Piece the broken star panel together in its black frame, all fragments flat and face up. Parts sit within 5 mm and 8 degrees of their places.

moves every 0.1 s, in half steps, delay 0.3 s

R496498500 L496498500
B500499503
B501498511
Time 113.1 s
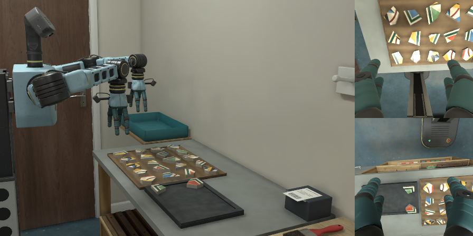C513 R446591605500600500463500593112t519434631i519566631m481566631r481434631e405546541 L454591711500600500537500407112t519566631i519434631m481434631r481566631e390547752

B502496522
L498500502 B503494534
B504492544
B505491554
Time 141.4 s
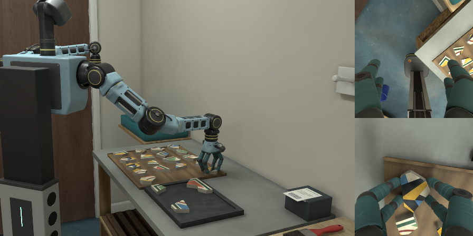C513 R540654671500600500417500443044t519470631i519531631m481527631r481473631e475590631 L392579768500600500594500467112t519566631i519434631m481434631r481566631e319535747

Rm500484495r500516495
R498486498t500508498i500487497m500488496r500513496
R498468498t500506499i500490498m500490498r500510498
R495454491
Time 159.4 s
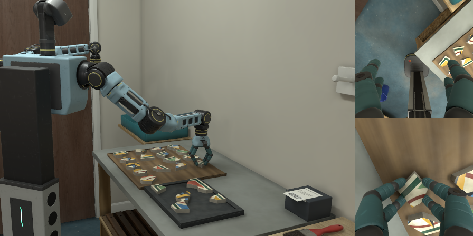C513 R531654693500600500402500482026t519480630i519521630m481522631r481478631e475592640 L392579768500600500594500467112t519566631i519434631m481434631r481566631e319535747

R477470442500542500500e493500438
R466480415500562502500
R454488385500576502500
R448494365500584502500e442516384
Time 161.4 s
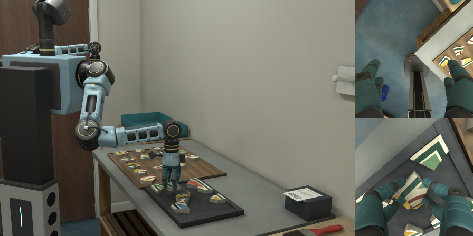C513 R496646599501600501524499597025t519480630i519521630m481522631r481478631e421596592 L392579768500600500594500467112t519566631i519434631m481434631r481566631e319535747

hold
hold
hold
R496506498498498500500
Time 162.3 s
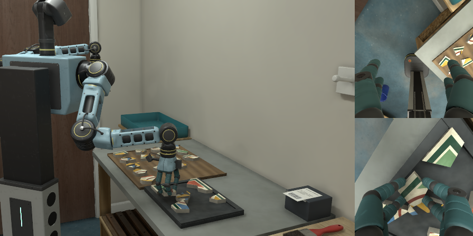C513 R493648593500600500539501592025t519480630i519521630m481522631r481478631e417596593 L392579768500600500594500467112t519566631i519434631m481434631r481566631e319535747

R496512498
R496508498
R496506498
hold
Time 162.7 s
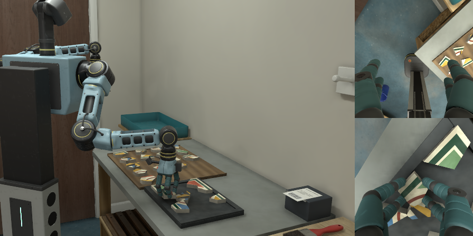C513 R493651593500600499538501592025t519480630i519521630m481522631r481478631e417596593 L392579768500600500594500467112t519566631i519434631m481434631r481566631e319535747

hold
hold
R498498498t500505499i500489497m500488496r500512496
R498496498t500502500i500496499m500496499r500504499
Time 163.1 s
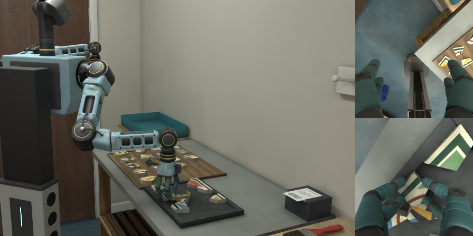C513 R493652593500600499538501592025t519480630i519521630m481522631r481478631e417597594 L392579768500600500594500467112t519566631i519434631m481434631r481566631e319535747

R498494498t500499500i500501500m500501500r500499500
R498492498t500497500i500503500m500503500r500497500
R498484498t500495500i500505500m500505500r500495500
R498476502502498500500t500492500i500507500m500507500r500493500
R500474514502490500500e502500500
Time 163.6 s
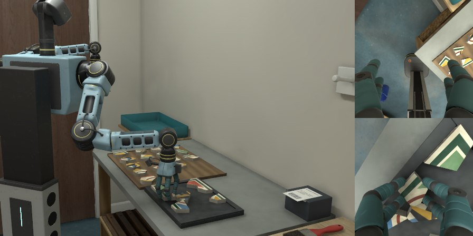C513 R493652593500600499538501592027t519479631i519522631m481523631r481477631e417597594 L392579768500600500594500467112t519566631i519434631m481434631r481566631e319535747

R502478532502476500500m500503500
R506484566500454500500r500499500
R508490600500434500500
R512494634500418500500
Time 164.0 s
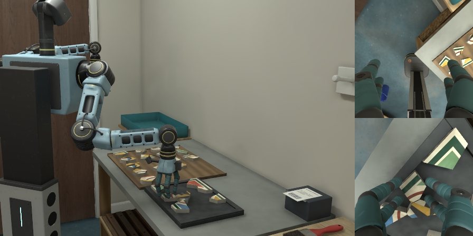C513 R493649594500600500537500593041t519471631i519528631m481529631r481471631e417596593 L392579768500600500594500467112t519566631i519434631m481434631r481566631e319535747

R512496654502412500500
R514498666502410500500
R516498667502410500500
R516498669502410500500e612492513
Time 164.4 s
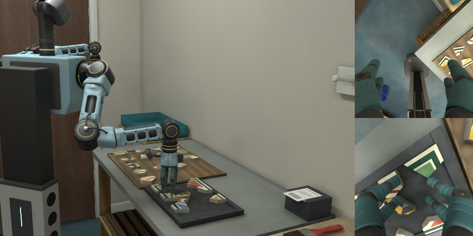C513 R495647608500600499505501600044t519470630i519530631m481530631r481470631e420596593 L392579768500600500594500467112t519566631i519434631m481434631r481566631e319535747

R516498669502410500500e624486524
R514498670502408500500e628488543
R514498670502408500500
R514498670502408500500
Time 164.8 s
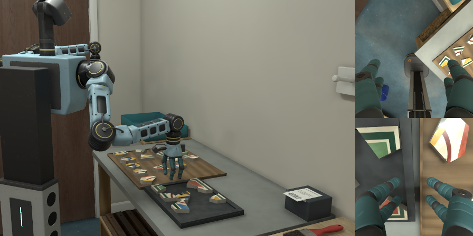C513 R498647636500600499454501589044t519470630i519530631m481530631r481470631e434597594 L392579768500600500594500467112t519566631i519434631m481434631r481566631e319535747

R514496670502410500500
R514496670504410502500
R516496667504410500500e588484631
R518496667504410500500e567488643
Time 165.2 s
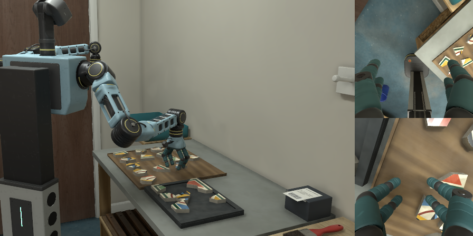C513 R501648665500600499415501552044t519470630i519530631m481530631r481470631e456595604 L392579768500600500594500467112t519566631i519434631m481434631r481566631e319535747

R520494669504410500500e545492656
R520494669504410500500e526490666
R518496669504410500500e509482674
R515498659504410498500e494472670
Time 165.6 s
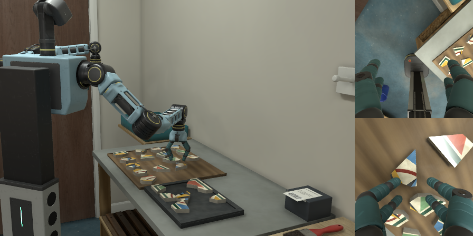C513 R504648694499600499400499502044t519470630i519530631m481530631r481470631e472592625 L392579768500600500594500467112t519566631i519434631m481434631r481566631e319535747

R513498643504414498500
R509498608504430496500
R505498574504450496500
R501498538502472498500
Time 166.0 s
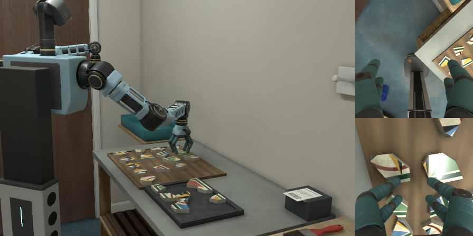C513 R507648722498600499412498452044t519470630i519530631m481530631r481470631e475590653 L392579768500600500594500467112t519566631i519434631m481434631r481566631e319535747

hold
hold
hold
hold
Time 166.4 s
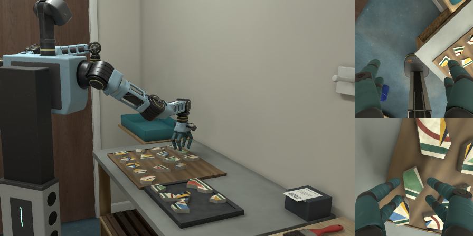C513 R509649737500600499434499425044t519470630i519530631m481530631r481470631e473584670 L392579768500600500594500467112t519566631i519434631m481434631r481566631e319535747

R496514498
R496528498
R496534498
R498526498
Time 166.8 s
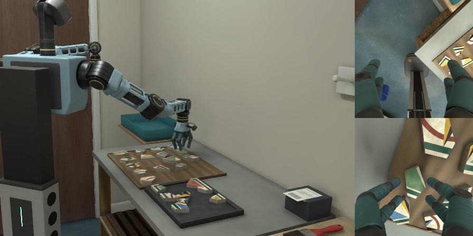C513 R509648738500600499435499424044t519470630i519530631m481530631r481470631e472583671 L392579768500600500594500467112t519566631i519434631m481434631r481566631e319535747

hold
hold
hold
R496498496
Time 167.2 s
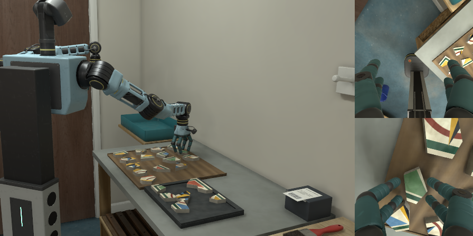C513 R509653738500600499435499424044t519470630i519530631m481530631r481470631e471584673 L392579768500600500594500467112t519566631i519434631m481434631r481566631e319535747

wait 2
Rt500511500i500489500m500490500r500510500
Rt500502500i500496500m500496500r500505500
Rt500503500i500497500m500497500
Rm500495500r500505500
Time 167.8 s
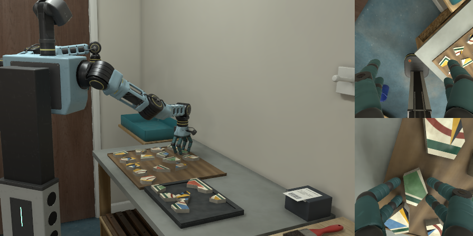C513 R509654738500600500435499424044t519470630i519530631m481530631r481470631e471584673 L392579768500600500594500467112t519566631i519434631m481434631r481566631e319535747

Rt500499500m500495500
hold
Rt500503500i500495499m500496499r500504499
Rt500507499i500490498m500491497r500509497
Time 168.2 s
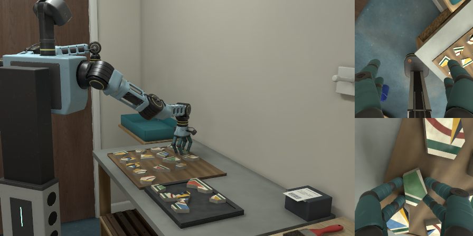C513 R509654738500600500435499424035t519474631i519525631m481524631r481476631e471584673 L392579768500600500594500467112t519566631i519434631m481434631r481566631e319535747

Rt500508498i500488497m500489496r500511496
hold
R496488498
R496468498502498500500r500509497
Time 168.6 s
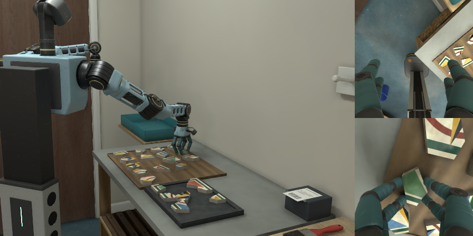C513 R509654738500600500435499424032t519475631i519523631m481522631r481479631e471584673 L392579768500600500594500467112t519566631i519434631m481434631r481566631e319535747

R501454490502496500500
R507452477500492500500
R521462453500486500500
R537474421500478500500t500508498i500488496m500488496r500512496
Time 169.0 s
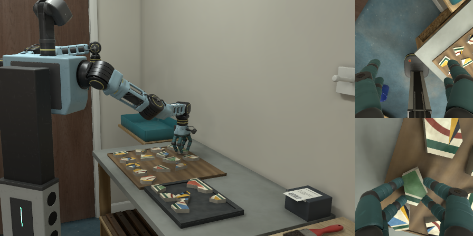C513 R509652738500600500435500424031t519476630i519523630m481521631r481480630e471584672 L392579768500600500594500467112t519566631i519434631m481434631r481566631e319535747

R549484389500466500500t500509498i500486496m500486496r500513496
R556492362500456500500i500485495m500485495r500514495e538496383
R554496345500450500500e535486369
R549498335500446500500m500486495e530470362
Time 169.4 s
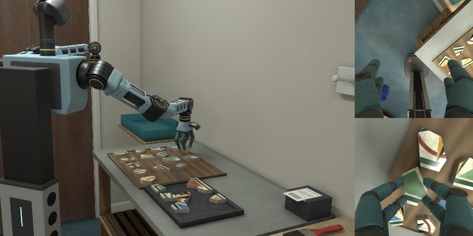C513 R513646729500600500442500418031t519476630i519523630m481521631r481480630e476584664 L392579768500600500594500467112t519566631i519434631m481434631r481566631e319535747

R539498332498446500500e526450360
R529498333498446500500e520428365
R515498339498448500500e509426374
R502496349500448500500e484458383
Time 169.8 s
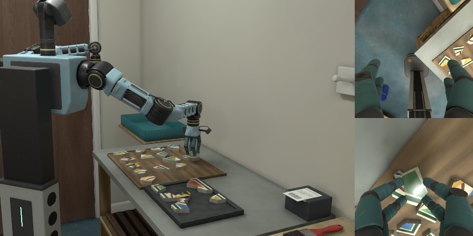C513 R522646704500600501468501405030t519476630i519523630m481521630r481480630e482582641 L392579768500600500594500467112t519566631i519434631m481434631r481566631e319535747

R491496354500450500500e461492390
R482496347498450500500e432522387
R473498336498450500500e416524387
R462498329498448500500e396532391
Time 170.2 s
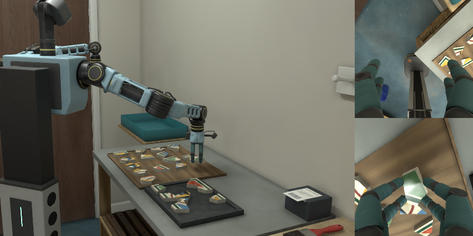C513 R525646678500600501499501400030t519476630i519523630m481521630r481480630e484571618 L392579768500600500594500467112t519566631i519434631m481434631r481566631e319535747

R449498329498446498500e376544404
R436498332498446498500e356558420
R423500340498446498500e344560440
R409502348496446500500e338556461
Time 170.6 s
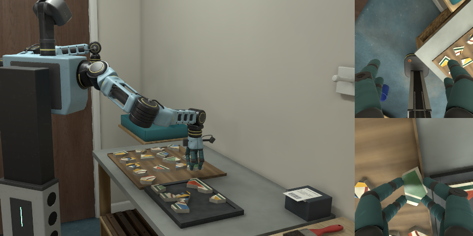C513 R520645652500600501529501404030t519476630i519523630m481521630r481480630e470575599 L392579768500600500594500467112t519566631i519434631m481434631r481566631e319535747

R402506355496448500500e338544477
R402510367496452502500e350532490
R406514386498460502500e366526504
R423516414498470502500e397522514
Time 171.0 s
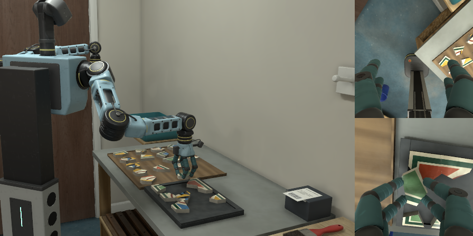C513 R508645625501600501559500419030t519476630i519523630m481521630r481480630e445584586 L392579768500600500594500467112t519566631i519434631m481434631r481566631e319535747

R445514444498480502500e431514512
R466512470
Rt500508498i500488497m500489497r500511497
Rt500506499i500491498m500491498r500508498
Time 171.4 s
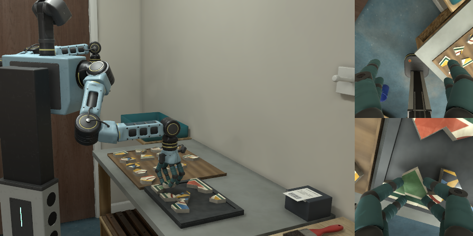C513 R494646607501600500576500435030t519476630i519523630m481521630r481480630e421588586 L392579768500600500594500467112t519566631i519434631m481434631r481566631e319535747

hold
Ri500490497m500491497
hold
hold
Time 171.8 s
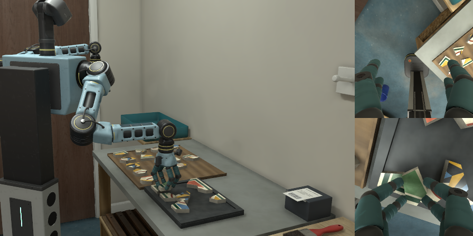C513 R491647605500600500578500437031t519476630i519523630m481521631r481479631e417589587 L392579768500600500594500467112t519566631i519434631m481434631r481566631e319535747

R496502498500506500500
R496506498500510500500
R496508498
R496506498
R498506498
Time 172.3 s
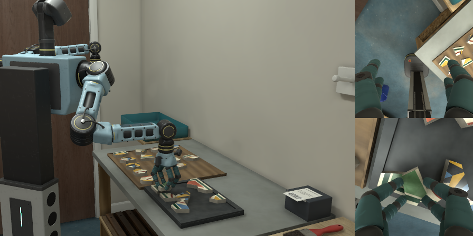C513 R491648605500600500577500436031t519476631i519523630m481521631r481479631e417589587 L392579768500600500594500467112t519566631i519434631m481434631r481566631e319535747

R498506498
R496506496
R493506495
hold
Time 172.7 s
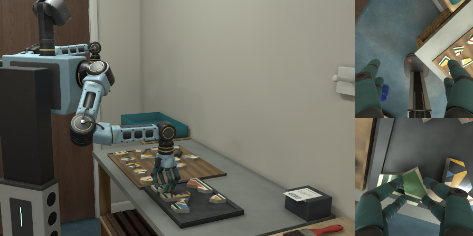C513 R491649605500600500575500433031t519476631i519523630m481521631r481479631e417590587 L392579768500600500594500467112t519566631i519434631m481434631r481566631e319535747

hold
hold
hold
R498498498t500505498i500493498m500494498r500507498
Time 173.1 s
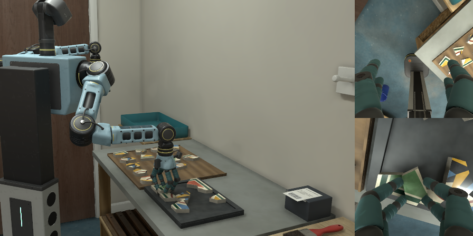C513 R490650604500600500575500433031t519476631i519523630m481521631r481479631e416590587 L392579768500600500594500467112t519566631i519434631m481434631r481566631e319535747

R498496498t500502499i500498499m500498499r500502499
R498494498t500499500i500501500m500501500r500499500
R498492500500502500500t500497500i500503500m500503500r500497500
R497488512500512500500t500495500i500505500m500505500r500495500
R496482531500524498500t500487500i500513500m500515500r500485500
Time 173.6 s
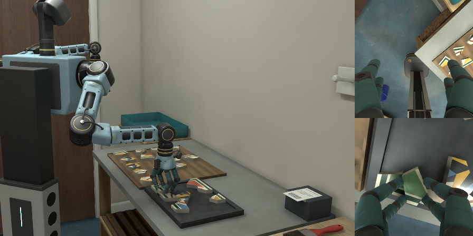C513 R490650604500600500575500433032t519476630i519524630m481522631r481479631e416590587 L392579768500600500594500467112t519566631i519434631m481434631r481566631e319535747

R491484563500544498500t500491500i500510500m500512500r500487500e500534530
R487488594500564500500e504550548
R485494629502578500500t500499500r500496500e518550550
R485496649502586500500e538534534
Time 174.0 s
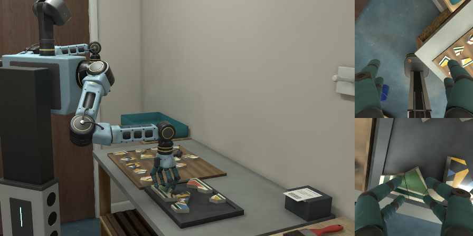C513 R490649606500600500571500429043t519469630i519529631m481527631r481473631e416590588 L392579768500600500594500467112t519566631i519434631m481434631r481566631e319535747

R485498661502588500500e561520519
R483498663502588500500e580514515
R481498663502588502500e593512523
R481498661502588502500e603514536
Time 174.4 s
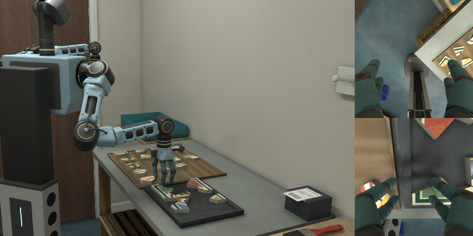C513 R489647625500600500537500407056t519464631i519536630m481536631r481464631e418598595 L392579768500600500594500467112t519566631i519434631m481434631r481566631e319535747

R482502651502586502500e600514549
R484504633502582500500e591512554
R488506600502566500500e570506546
R490504568502548500500e550500532
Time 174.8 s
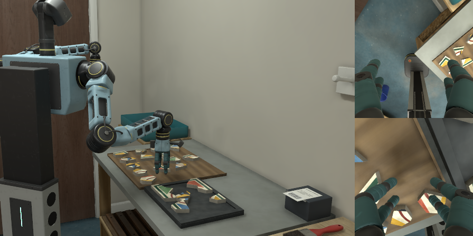C513 R486647653500600499486499401056t519464631i519536630m481536631r481464631e433600599 L392579768500600500594500467112t519566631i519434631m481434631r481566631e319535747

R492502535502528502500e528498517
hold
hold
hold
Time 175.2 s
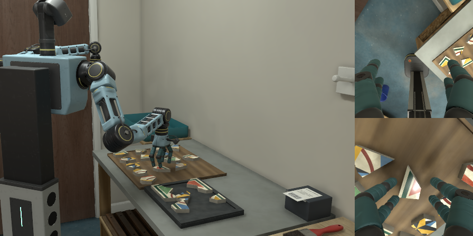C513 R484648672500600499447499415056t519464631i519536630m481536631r481464631e446602606 L392579768500600500594500467112t519566631i519434631m481434631r481566631e319535747

hold
R500516498e509492493
R500530496e517486488
R500536496e521482487
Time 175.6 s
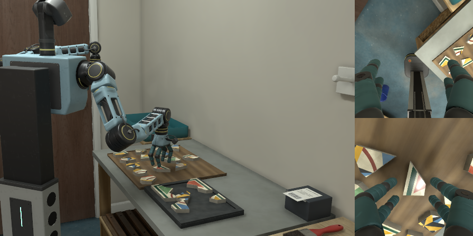C513 R484648674500600500443500418056t519464631i519536630m481536631r481464631e448602607 L392579768500600500594500467112t519566631i519434631m481434631r481566631e319535747

R498528498e519486490
R498514498e511490495
hold
hold
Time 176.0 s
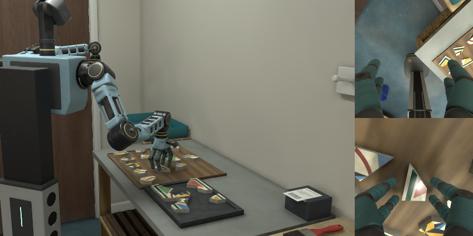C513 R484653674499600500443499418056t519464631i519536630m481536631r481464631e450600606 L392579768500600500594500467112t519566631i519434631m481434631r481566631e319535747

hold
Rt500506500i500494500m500494500r500506500
Rt500512500i500488500m500488500r500512500
Rt500512500r500512500
Rt500511500i500489500m500488500r500512500
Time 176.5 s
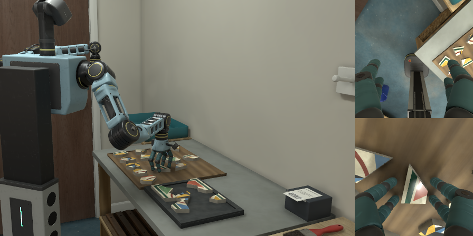C513 R484654674500600500443500418056t519464631i519536630m481536631r481464631e451598605 L392579768500600500594500467112t519566631i519434631m481434631r481566631e319535747

Rt500499500i500499500m500498499r500502499
Rt500500499i500497499m500492498r500508498
Rt500503498i500492497m500486496r500514496
Rt500508497i500487496m500482495r500518495
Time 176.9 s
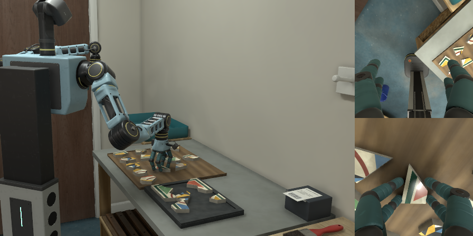C513 R484654674500600500443500418032t519476631i519525631m481530631r481471632e451598605 L392579768500600500594500467112t519566631i519434631m481434631r481566631e319535747

Rt500507498i500490497
Rr500518495
R498496498
R498478498t500504500e517488494
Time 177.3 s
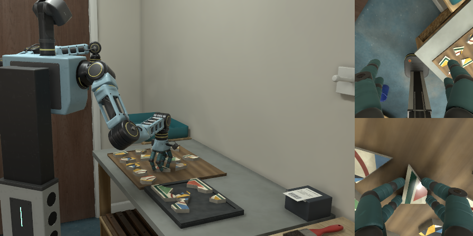C513 R484654674500600500443500418025t519478629i519519629m481529631r481471631e451598605 L392579768500600500594500467112t519566631i519434631m481434631r481566631e319535747

R500460496500498498500e529474489
R503452488500488498500e532466480
R509458473500474500500e523464473
R524470447500450500500e511456458
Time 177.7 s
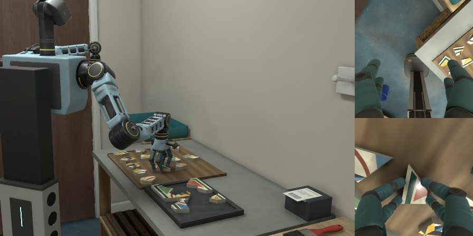C513 R484653674500600500443500418024t519479629i519519629m481529631r481471631e451598605 L392579768500600500594500467112t519566631i519434631m481434631r481566631e319535747

R539480419500430500500e494454446
R552488391500416500500e480446436
R561494372500410500500e464454438
R566498361500406498500e450476452
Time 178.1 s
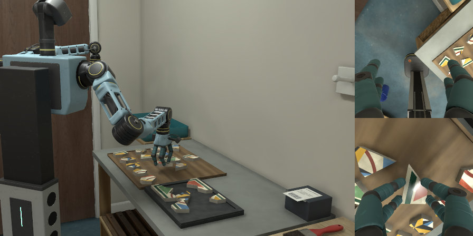C513 R487646669500600500459500409024t519479630i519519629m481529631r481471631e455592600 L392579768500600500594500467112t519566631i519434631m481434631r481566631e319535747

R568500359500406498500e440502473
R561504368498406498500e450510484
R553508383498410498500e465510494
R538512413498426498500e483502496
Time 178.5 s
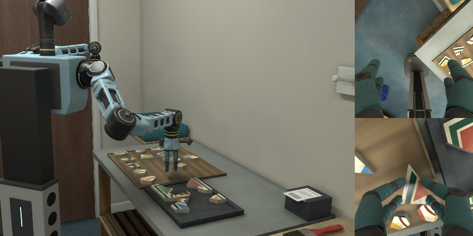C513 R497645648500600501510501400024t519479630i519519629m481529631r481471631e450584589 L392579768500600500594500467112t519566631i519434631m481434631r481566631e319535747

R525510441498446498500t500504498e490504499
R512508468498470498500e496504502
hold
hold
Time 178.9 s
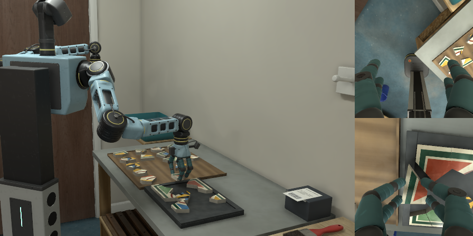C513 R506647629500600501556501417024t519479630i519519629m481529631r481471631e443586587 L392579768500600500594500467112t519566631i519434631m481434631r481566631e319535747

hold
hold
R500504500
R500508500500502500500
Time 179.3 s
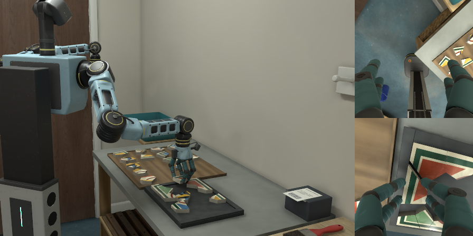C513 R508648626500600500563500422024t519479629i519519629m481529631r481471631e442586587 L392579768500600500594500467112t519566631i519434631m481434631r481566631e319535747

R500510500
R498510500
R500508500
R502506502
hold
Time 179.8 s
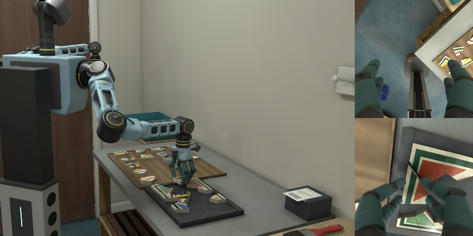C513 R508649627500600500562500422024t519479629i519519629m481529631r481471631e442586588 L392579768500600500594500467112t519566631i519434631m481434631r481566631e319535747

hold
R498498498
hold
hold
